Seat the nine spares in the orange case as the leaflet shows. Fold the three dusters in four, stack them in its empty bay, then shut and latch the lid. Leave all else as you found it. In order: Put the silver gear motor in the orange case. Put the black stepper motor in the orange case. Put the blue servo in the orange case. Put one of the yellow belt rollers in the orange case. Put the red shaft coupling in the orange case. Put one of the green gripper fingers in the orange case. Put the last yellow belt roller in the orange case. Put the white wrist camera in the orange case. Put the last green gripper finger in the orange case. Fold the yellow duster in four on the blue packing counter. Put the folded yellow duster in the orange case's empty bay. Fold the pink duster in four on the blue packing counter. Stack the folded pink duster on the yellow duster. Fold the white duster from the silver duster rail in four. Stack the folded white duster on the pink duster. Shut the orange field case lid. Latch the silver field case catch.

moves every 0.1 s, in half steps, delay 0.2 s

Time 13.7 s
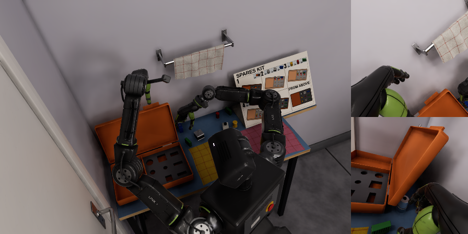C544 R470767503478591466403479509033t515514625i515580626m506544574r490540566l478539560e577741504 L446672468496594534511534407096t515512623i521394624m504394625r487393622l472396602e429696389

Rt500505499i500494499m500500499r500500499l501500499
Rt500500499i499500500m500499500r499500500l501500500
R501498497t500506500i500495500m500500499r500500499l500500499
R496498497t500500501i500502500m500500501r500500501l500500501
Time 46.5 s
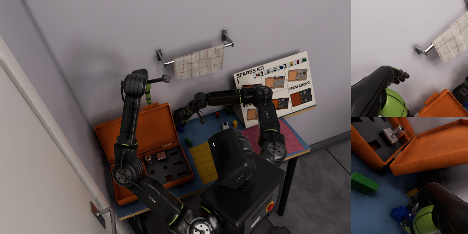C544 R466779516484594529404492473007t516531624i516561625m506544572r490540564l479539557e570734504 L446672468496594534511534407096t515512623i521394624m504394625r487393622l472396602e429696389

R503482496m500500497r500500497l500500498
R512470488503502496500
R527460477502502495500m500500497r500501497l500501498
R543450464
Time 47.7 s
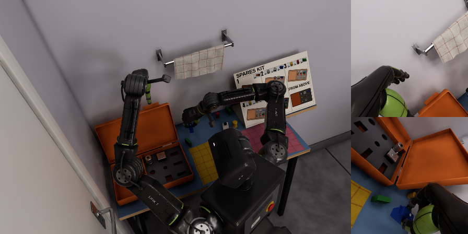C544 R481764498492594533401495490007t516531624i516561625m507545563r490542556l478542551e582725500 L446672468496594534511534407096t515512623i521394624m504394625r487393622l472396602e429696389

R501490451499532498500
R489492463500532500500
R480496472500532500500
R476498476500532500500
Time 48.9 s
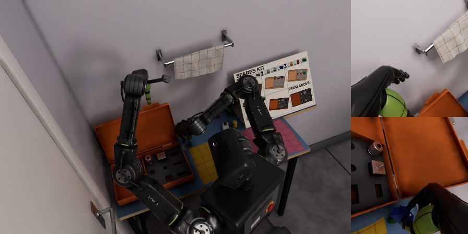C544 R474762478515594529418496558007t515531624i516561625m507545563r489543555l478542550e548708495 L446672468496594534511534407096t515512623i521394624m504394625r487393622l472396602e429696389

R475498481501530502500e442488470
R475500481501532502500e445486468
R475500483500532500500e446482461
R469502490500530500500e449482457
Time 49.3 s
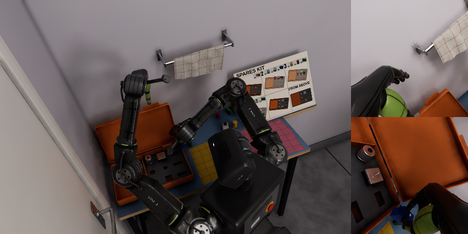C544 R468762474522594525434495575007t515531624i516561625m507545563r489543555l478542550e534705489 L446672468496594534511534407096t515512623i521394624m504394625r487393622l472396602e429696389

R464506499500530500500e449492462
R461508503500530500500
R462510504500530500500
R473516504501522502500
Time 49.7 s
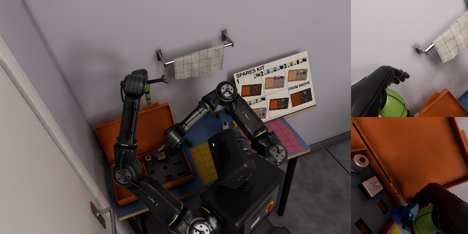C544 R462763472527594519454495588007t515531624i516561625m507545563r489543555l478542550e523702481 L446672467496594534511534407096t515512623i521394624m504394625r487393622l472396602e429696389

R485522505501512502500
R494526505
R499528503
R503524501500500500500
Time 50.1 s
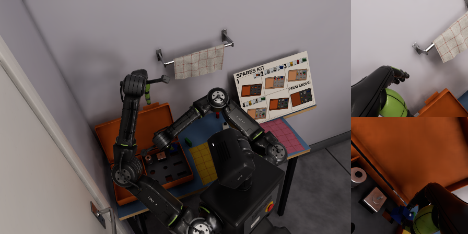C544 R455767472530594514469495595007t515531624i516561625m507545563r489543555l478542550e515706477 L445672467496594534511534407096t515512623i521394624m504394625r487393622l472396602e429696389

R503516501t502514496
R502508499
hold
R502498499
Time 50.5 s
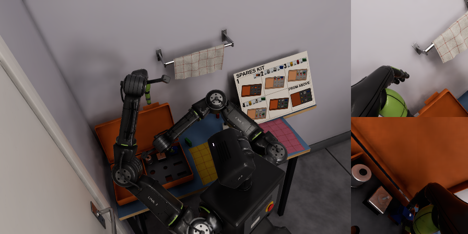C544 R455772473530594514470495595007t516531624i516561625m507545563r489543555l478542550e514709477 L446672467496594534511534407096t515512623i521394624m504394625r487393622l472396602e429696389

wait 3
R503498501
hold
R504498500
hold
hold
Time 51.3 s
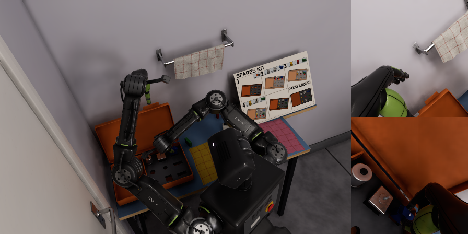C544 R455773473530594514469495595007t516531624i516561625m507545563r489543555l478542550e514709478 L445672467496594534511534407096t515512623i521394624m504394625r487393622l472396602e429696389

hold
R503500501
R504504500
R506506499500498500500
R506504499
hold
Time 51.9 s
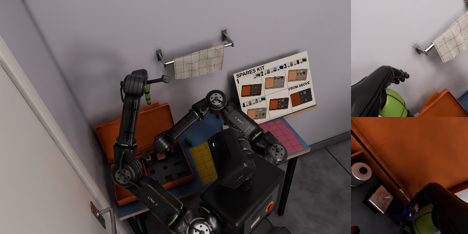C544 R455773473530594514469495595007t516531624i516561625m507545563r489543555l478542550e514710478 L446672467496594534511534407096t515512623i521394624m504394625r487393622l472396602e429696389

hold
R503498501
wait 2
R502500499
hold
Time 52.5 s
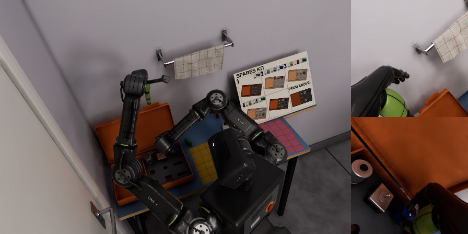C544 R456774474530594515469495595007t516531624i516561625m507545563r489543555l478542550e514710479 L446672467496594534511534407096t515512623i521394624m504394625r487393622l472396602e429696389

R502502499
R502506499
R504508498
R503508501
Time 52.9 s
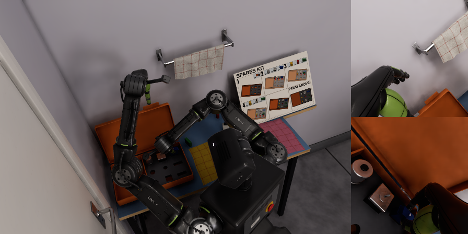C544 R456774474530594515469495595007t516531624i516561625m507545563r489543555l478542550e514710479 L445672467496594534511534407096t515512623i521394624m504394625r487393622l472396602e429696389

R503508501
R502508499
R502506499e498498496
R502504499
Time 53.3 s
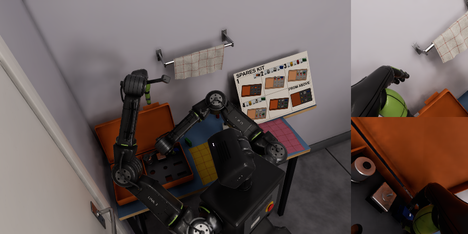C544 R456777474530594514469495595007t516531624i516561625m507545563r489543555l478542550e514711479 L445672467496594534511534407096t515512623i521394624m504394625r487393622l472396602e429696389

hold
hold
hold
Rt501507498i501494498
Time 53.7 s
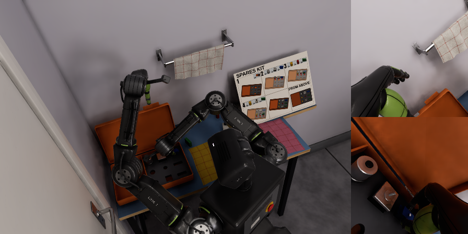C544 R456778473530594515469495595007t516531624i516561625m507545563r489543555l478542550e513711478 L445672467496594534511534407096t515512623i521394624m504394625r487393622l472396602e429696389

Rt500501500i500500501
Rt500498500i500502500
Rt500496500i500504500
Rt500494500i500507499m500500502r500499502l500499501
Rt499494500i499506500m500500504r500498506l501498505
R502496499t499497500m500500506r500499504l500498504
Rm500500506r501497504l501499505
Rm499500505r500499505l501499504
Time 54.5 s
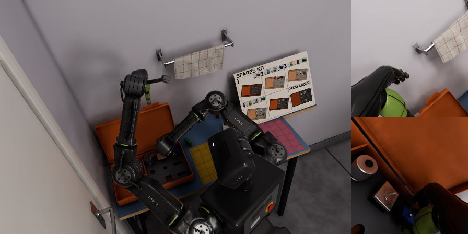C544 R456778474530594514469495595017t516525624i516568625m507545565r490542558l478541552e513711478 L446672468496594534511534407096t515512623i521394624m504394625r487393622l472396602e429696389

Rm499500502l501499504
Rm500500502r500501503l500500502
Rm500500502r500500502l500500501
hold
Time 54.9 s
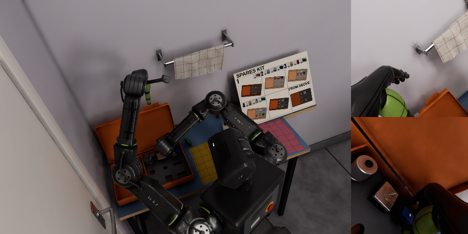C544 R456778474530594515469495595018t515524624i515570626m506545571r490540563l479539558e513711478 L446672467496594534511534407096t515512623i521394624m504394625r487393622l472396602e429696389

R502494499t500499500i500502500
R504486498m500499501
R503474496i500501500
R503466496t500499500m500499501
R507462497500496500500
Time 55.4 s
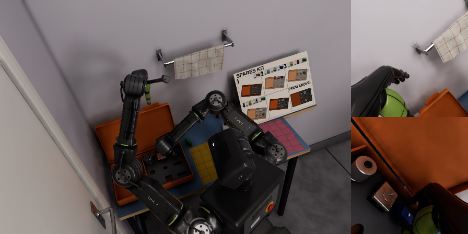C544 R456777474530594515469495595020t515523624i515571626m506544573r490540566l479539559e514711478 L445672467496594534511534407096t515512623i521394624m504394625r487393622l472396602e429696389

R512466497500490500500
R519474498500484500500
R528482498503476501500
R535488499503470501500
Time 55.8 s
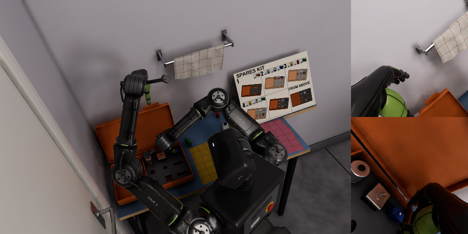C544 R457770473529594516465495594020t515522624i515571626m506543574r490540566l479539559e516707478 L445672467496594534511534407096t515512623i521394624m504394625r487393622l472396602e429696389

R538488500503468501500
R535488499500468500500
R535490499500468500500e554486521
R536490501503468501500e556488520
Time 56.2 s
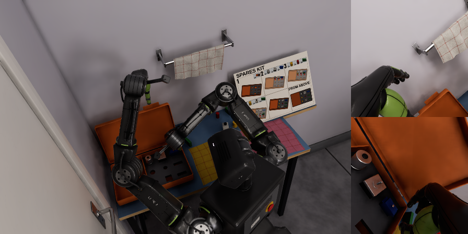C544 R463767473526594522449494586020t515522624i515571626m506543574r490540566l479539559e526704483 L446672467496594534511534407096t515512623i521394624m504394625r487393622l472396602e429696389

R538488500503470501500
R534488502502470499500
R531492505502468499500
R525496511502468499500
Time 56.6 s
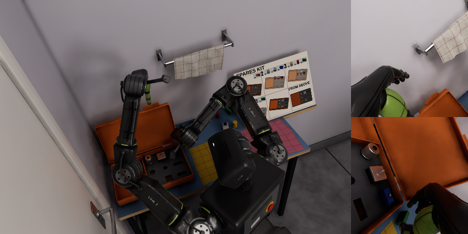C544 R471765473518594529428492569020t515522624i515571626m506543574r490540566l479539559e538702488 L446672467496594534511534407096t515512623i521394624m504394625r487393622l472396602e429696389

R519498518504468498500
R516500521504468498500
R515502522504470498500
R513502523504470498500
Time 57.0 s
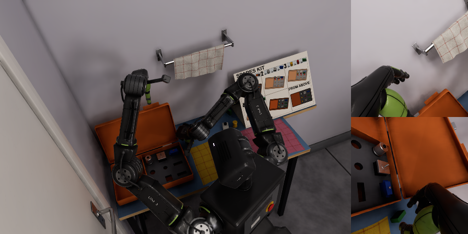C544 R476764476511593535414492550020t515522624i515571626m506543574r490540566l479539559e550704493 L446672468496594534511534407096t515512623i521394624m504394625r487393622l472396602e429696389

R513502523502468499500
R515500524502468499500
R515500524504468500500e562524506
R515502524504468500500
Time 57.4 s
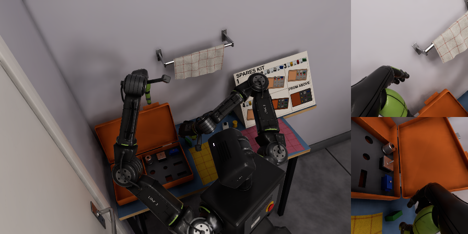C544 R478765482504592539404492528020t515522624i515571626m506543574r490540566l479539559e563710497 L446672468496594534511534407096t515512623i521394624m504394625r487393622l472396602e429696389

R513502523504468498500
R513502523503470496500
R513502523504470498500
R514502525504468498500
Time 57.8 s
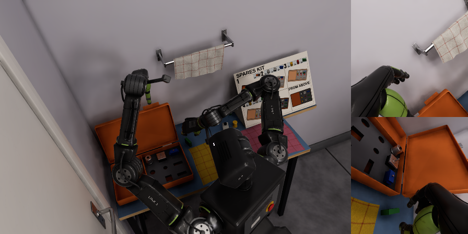C544 R481766487495591541400492504020t515522624i515571626m506543574r490540566l479539559e576716499 L446672468496594534511534407096t515512623i521394624m504394625r487393622l472396602e429696389

R515502524504468498500
R511502528502468499500
R502504537502468499500
R489508552504470500500
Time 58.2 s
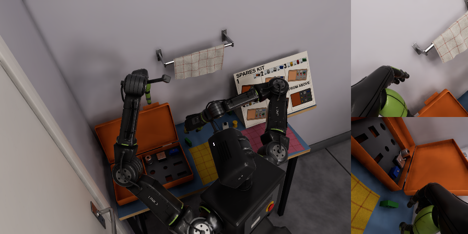C544 R483766492486590541402494481020t515522624i515571626m506543574r490540566l479539559e586721498 L446672468496594534511534407096t515512623i521394624m504394625r487393622l472396602e429696389

R477512568504470500500
R468514579503470501500
R465514580504468503500
R461514569505472502500e452518516
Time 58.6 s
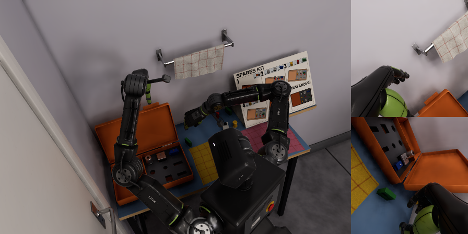C544 R481768504477590538409494459020t515522624i515571626m506543574r490540566l479539559e587726499 L446672468496594534511534407096t515512623i521394624m504394625r487393622l472396602e429696389

R455512550504480500500e445512515
R446508525503488501500e442506512
R439508502
R438508489
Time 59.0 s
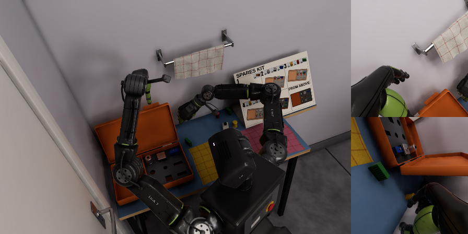C544 R472772519469589535418494442020t515522624i515571626m506543574r490540566l479539559e577730502 L446672468496594534511534407096t515512623i521394624m504394625r487393622l472396602e429696389

R440506486
R445504486
R452500487
R457500487
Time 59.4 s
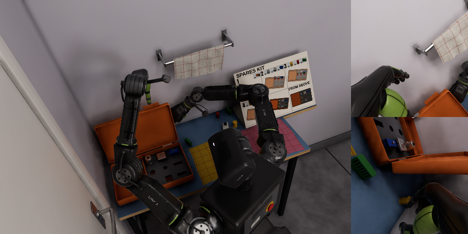C544 R460773519468588534420494440020t515522624i515571626m506543574r490540566l479539559e564730504 L446672468496594534511534407096t515512623i521394624m504394625r487393622l472396602e429696389

R458502486e456494496
R463502486
R471498489
R483498492
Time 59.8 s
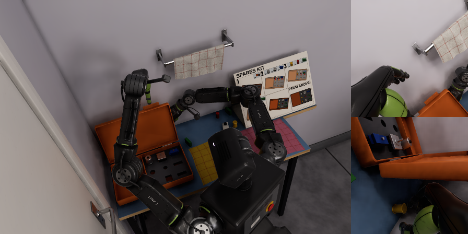C544 R449775516468588534420494441020t515522624i515571626m506543574r490540566l479539559e555730503 L446672468496594534511534407096t515512623i521394624m504394625r487393622l472396602e429696389

R494498496
hold
hold
hold
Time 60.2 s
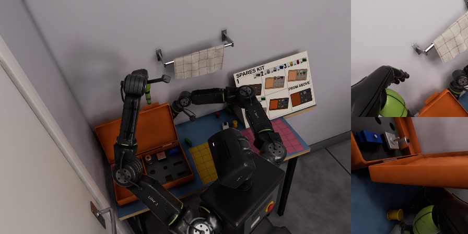C544 R444775515468588534420494441020t515522624i515571626m506543574r490540566l479539559e551729503 L446672468496594534511534407096t515512623i521394624m504394625r487393622l472396602e429696389

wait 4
R500506496
R500514496501500502500
R501520497
R499522498499500503500
R499518498
